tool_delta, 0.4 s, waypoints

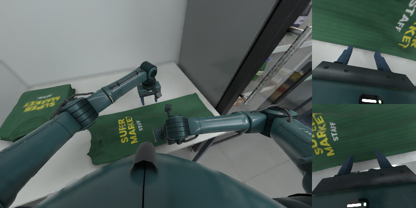R 35 486 253, -12 91 39, 95 -1 31, 65. L -37 481 452, -2 100 8, -95 1 -32, 65. Base. Head -4 48. Camera 1353, 0 74 67, 100 0 0

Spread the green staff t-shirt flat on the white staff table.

R486499540500500499500 L504502550500500499500 B500500500 E499500
